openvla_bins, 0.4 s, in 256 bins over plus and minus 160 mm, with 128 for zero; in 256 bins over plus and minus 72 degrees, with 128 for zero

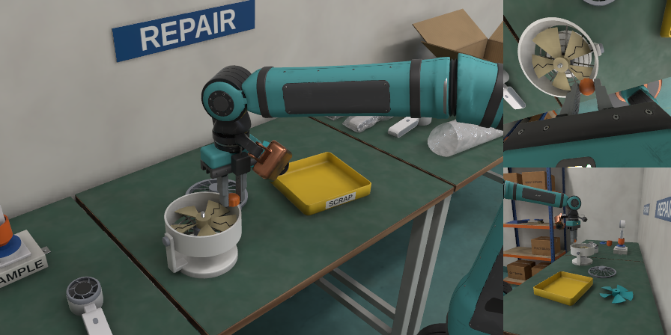R -39 59 1054, 0 85 52, 84 -28 46, 27. Camera 1559, 0 -85 -52

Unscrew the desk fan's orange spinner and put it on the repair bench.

194 154 137 128 133 131 0
